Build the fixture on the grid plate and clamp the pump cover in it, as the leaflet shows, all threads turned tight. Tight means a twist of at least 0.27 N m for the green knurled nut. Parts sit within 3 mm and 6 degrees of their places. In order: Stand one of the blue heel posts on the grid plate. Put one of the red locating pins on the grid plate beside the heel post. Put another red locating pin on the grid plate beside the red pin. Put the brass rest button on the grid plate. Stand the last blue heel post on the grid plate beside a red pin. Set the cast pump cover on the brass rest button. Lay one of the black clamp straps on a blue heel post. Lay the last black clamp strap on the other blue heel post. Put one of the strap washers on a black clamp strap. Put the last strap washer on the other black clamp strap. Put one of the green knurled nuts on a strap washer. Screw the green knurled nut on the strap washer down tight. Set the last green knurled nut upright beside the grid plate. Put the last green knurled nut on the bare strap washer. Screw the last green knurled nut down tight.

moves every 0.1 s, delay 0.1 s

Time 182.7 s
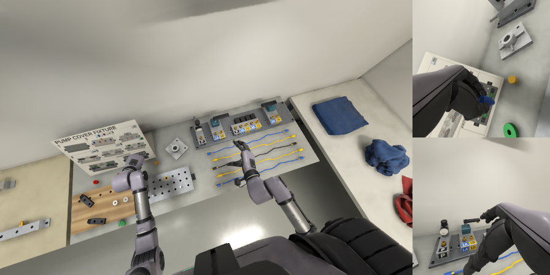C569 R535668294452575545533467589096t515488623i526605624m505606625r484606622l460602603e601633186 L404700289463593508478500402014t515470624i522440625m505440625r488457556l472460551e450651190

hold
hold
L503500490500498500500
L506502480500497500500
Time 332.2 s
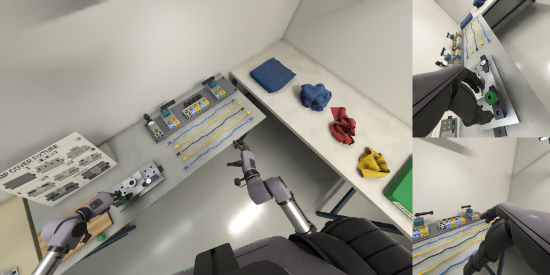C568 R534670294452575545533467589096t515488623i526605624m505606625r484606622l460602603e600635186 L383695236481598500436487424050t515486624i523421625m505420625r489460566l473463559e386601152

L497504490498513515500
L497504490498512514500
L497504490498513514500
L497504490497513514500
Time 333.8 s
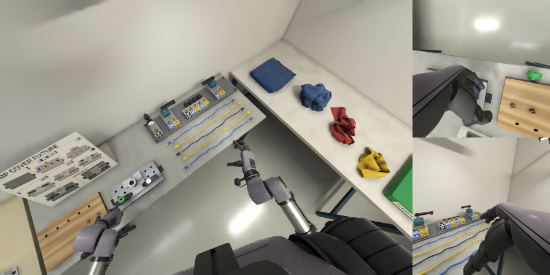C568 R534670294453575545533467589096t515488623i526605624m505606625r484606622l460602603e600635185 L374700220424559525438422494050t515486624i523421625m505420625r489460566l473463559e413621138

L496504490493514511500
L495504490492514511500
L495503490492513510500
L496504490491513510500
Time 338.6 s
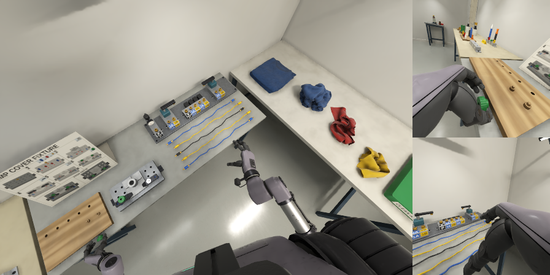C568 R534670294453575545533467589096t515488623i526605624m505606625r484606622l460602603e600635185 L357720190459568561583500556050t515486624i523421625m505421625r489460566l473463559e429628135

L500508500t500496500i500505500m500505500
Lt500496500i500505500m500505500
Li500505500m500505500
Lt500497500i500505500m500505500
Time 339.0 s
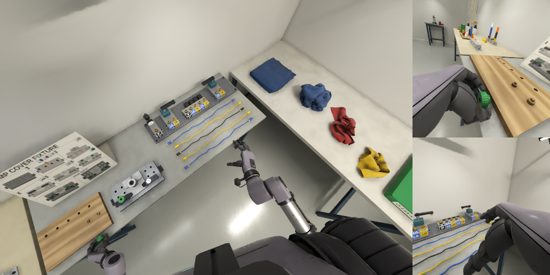C568 R534670294453575545533467589096t515488623i526605624m505606625r484606622l460602603e600635185 L357724190459569560583500556037t515480624i523427625m505427625r489460566l473463559e429630138

Lt500497500i500505500m500505500
Lt500501500i500505500m500501500
Lt501496500i500501500m500502499
Lt501487498i500504499m500506498r500500498l500499498
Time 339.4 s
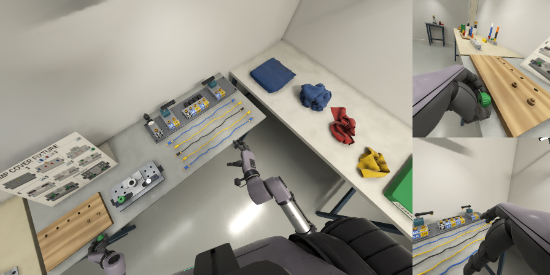C568 R534670294453575545533467589096t515488623i526605624m505606625r484606622l460602603e600635185 L357724190459569560583500556032t515478624i522431625m505431626r489460566l473463559e429630138

Lt502478494i499508497m500510496r500500497l500500497
Lt502477493i499510497m500511496
Lt502477493i499512497m500512496r500500497l500500498
Lt502478494m500513496r500500497l500500498
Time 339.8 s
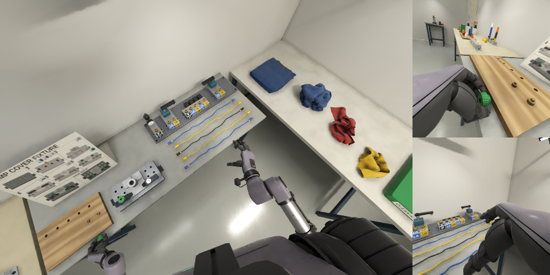C568 R534670294453575545533467589096t515488623i526605624m505606625r484606622l460602603e600635185 L357724190459569560583500556029t515476624i522432625m505432625r489460563l473463557e429630138

Ll500500498
Lr500500497l500500498
hold
L500498500r500499497l500499498
L500488500
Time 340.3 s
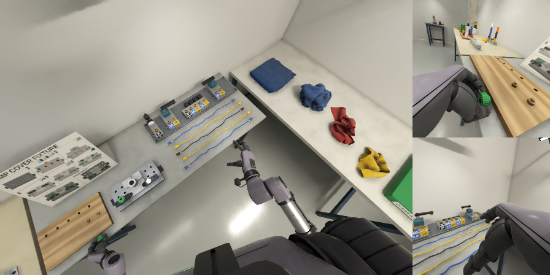C568 R534670294453575545533467589096t515488623i526605624m505606625r484606622l460602603e600635185 L357724190459569560583500556029t515476624i522433625m505432626r489460559l473462554e429630138

L499475500
L499460499501499500500r500499498l500499499
L499451500503498500500
L498452503507496500500
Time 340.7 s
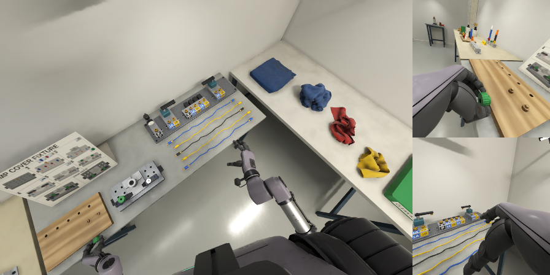C568 R534670294452575545533467589096t515488623i526605624m505606625r484606622l460602603e600635186 L357714190459569560583500557029t515476624i522433625m505432626r488459557l473461552e427623132

L496461507512493500500t501477494r500499499l500499499
L495476509515490500500
L495490509517489500500
L496497509517489500500
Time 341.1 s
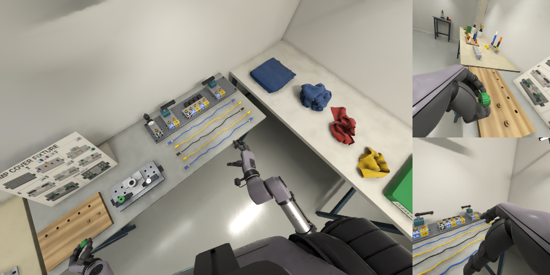C568 R534670294452575545533467589096t515488623i526605624m505606625r484606622l460602603e600635186 L356698192455562565578492562029t514476624i522433625m505432626r488458556l472460551e420612126

L495499508516490499500
L495499508516490499500
L495499509516489499500
L495499509516489499500t504477493
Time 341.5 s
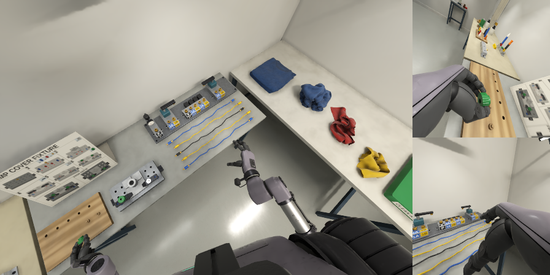C568 R534670294453575545533467589096t515488623i526605624m505606625r484606622l460602603e600635185 L353696196443544570566473570029t513476624i522433625m505432626r488457555l472460551e421616128

L495499509516490499500
L496500509516490499500
L496500509516489499500
L497500509516490499500
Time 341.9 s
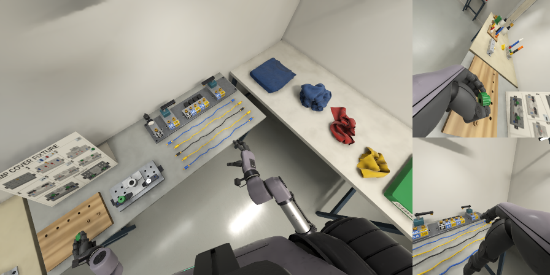C568 R534670294453575545533467589096t515488623i526605624m505606625r484606622l460602603e600635185 L351695200433528569554454571029t515476624i522433625m505432626r488457555l472460551e423621132

L497500509517490499500
L497500509517490498500
L497500510516490498500
L497500509516490499500
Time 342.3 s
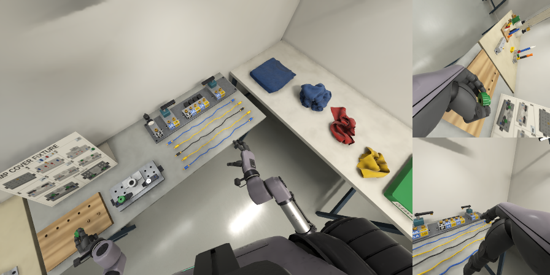C568 R534670294453575545533467589096t515488623i526605624m505606625r484606622l460602603e600635185 L349695204423513563542436565028t515476624i522433625m505432626r488457555l472460551e425627136

L498501510516490499500
L498501509516490498500
L498501510516490498500
L498501510516490499500
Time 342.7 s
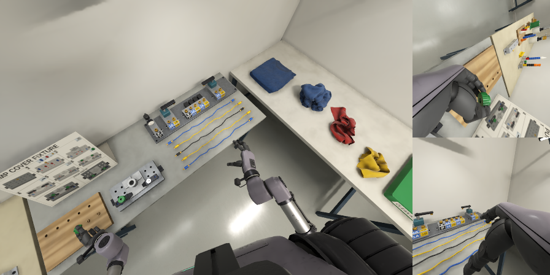C568 R534670294453575545533467589096t515488623i526605624m505606625r484606622l460602603e600635185 L348695207414501552531421553028t515476624i522433625m505432626r488457555l472460551e427631141

L499501510516490499500
L500501510516490499500
L499501510517490499500
L500501511517491498500
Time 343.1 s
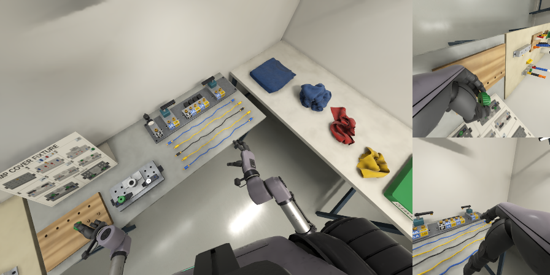C568 R534670294453575545533467589096t515488623i526605624m505606625r484606622l460602603e600635185 L347695211408491537523410536028t515476624i522433625m505432626r488457555l472460551e429636146

L500501511517491498500
L500501511516491499500
L500502512517490499500
L501502513516490498500
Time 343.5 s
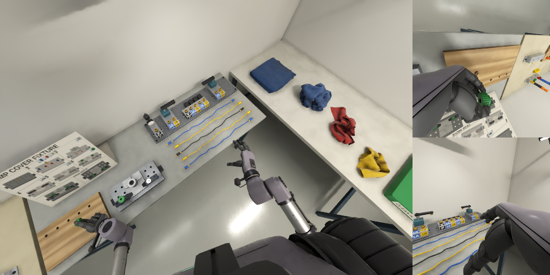C568 R534670294453575545533467589096t515488623i526605624m505606625r484606622l460602603e600635185 L347695215403486521517403515028t515476624i522432625m505432626r488457555l472460551e430640151

L501501514517490498500
L501501514517491498500
L502501513517491498500t501478494
L502501513516491498500
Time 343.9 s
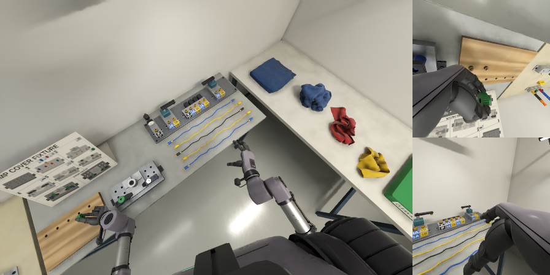C568 R534670294453575545533467589096t515488623i526605624m505606625r484606622l460602603e600635185 L347696220401486503514401492028t515476624i522432625m505432626r488457555l472460551e431643158

L502501514516490498500
L502501515517490498500
L502501516517491498500
L503501516516491499500
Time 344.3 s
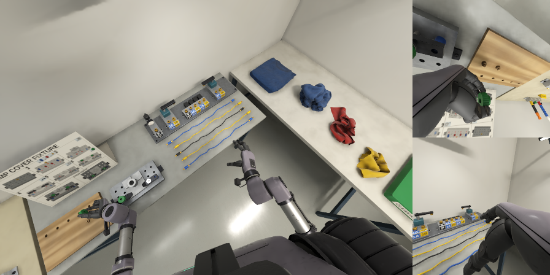C568 R534670294453575545533467589096t515488623i526605624m505606625r484606622l460602603e600635185 L348697225402490485514405470029t514476624i522433625m505432626r488457555l472460551e433646164

L503500516516491499500
L504500517517491498500
L503500517517491498500
L504500517516491498500
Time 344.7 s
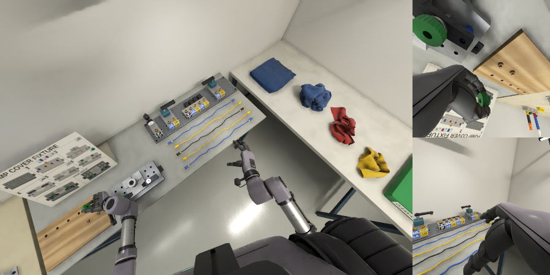C568 R534670294453575545533467589096t515488623i526605624m505606625r484606622l460602603e600635185 L350697232404498470517415450029t514476624i522433625m505432626r488457555l472460551e434648170

L504500518517491498500
L504500519517491497500
L504499520517491497500
L505499521517490498500
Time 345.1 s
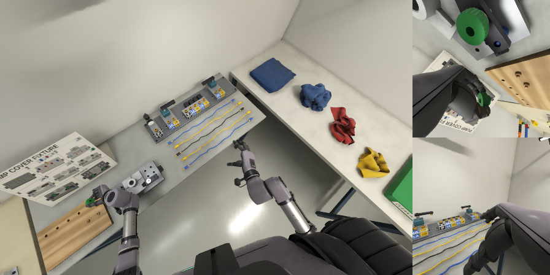C568 R534670294453575545533467589096t515488623i526605624m505606625r484606622l460602603e600635185 L352698239409510459522429433029t514476624i522433625m505432626r488457555l472460551e435650177

L505499521517490498500
L505499521516491498500
L505499521516491497500
L505498522516491497500
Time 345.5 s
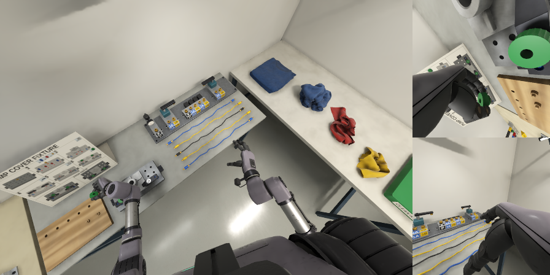C568 R534670294453575545533467589096t515488623i526605624m505606625r484606622l460602603e600635185 L354698247417525450531447421029t514476624i522433625m505432626r488457555l472460551e436651185

L505498523517491497500
L506498523517491497500
L506498523517491497500
L506498523517491498500
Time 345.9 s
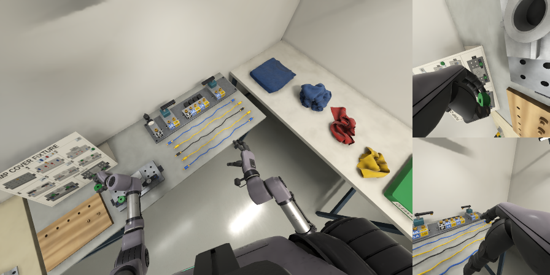C568 R534670294453575545533467589096t515488623i526605624m505606625r484606622l460602603e600635185 L357698257425541448540466415029t514476624i522433625m505432626r488457555l472460551e437652192

L506498523517491498500
L506500524517491497500
L505501522515492497500
L503500514509495498500
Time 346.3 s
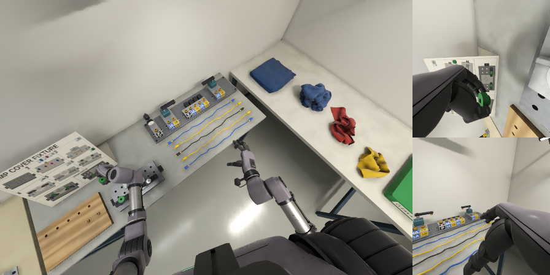C568 R534670294453575545533467589096t515488623i526605624m505606625r484606622l460602603e600635185 L360698267435557451551485415029t514476624i522433625m505432626r488457555l472460551e438651200

hold
L500500500501500500500
hold
hold
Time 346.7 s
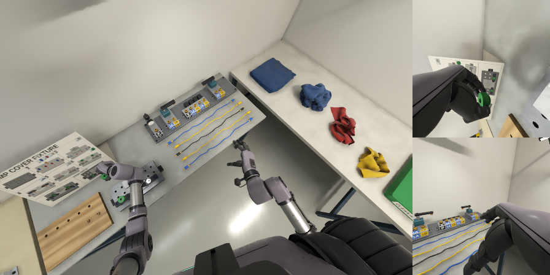C568 R534670294453575545533467589096t515488623i526605624m505606625r484606622l460602603e600635185 L361699271438563453555491417029t514476624i522433625m505432626r488457555l472460551e438651202

L502516508506496499500
L504533515511494498500t503477494
L504545514509495498500
L502548506505497499500
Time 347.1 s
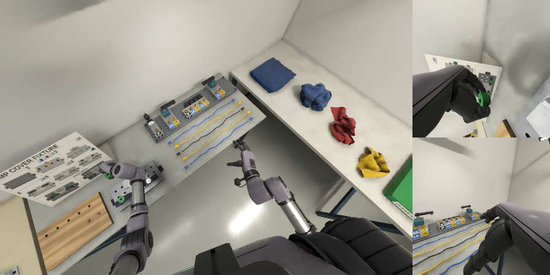C569 R535667294452575545532467589096t515488623i526605624m505606625r484606622l460602603e602633186 L362703272441567455559497419029t514476624i522433625m505432626r488457555l472460551e440648205

L500542502502499500500
L500530500
L500515500
L500505500
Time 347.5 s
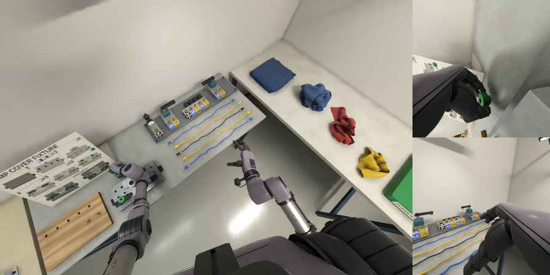C568 R534670294453575545533467589096t515488623i526605624m505606625r484606622l460602603e600635185 L362723276442569456561500421029t515476624i522433625m505432626r488457555l472460551e436647216

hold
L500500500
hold
hold
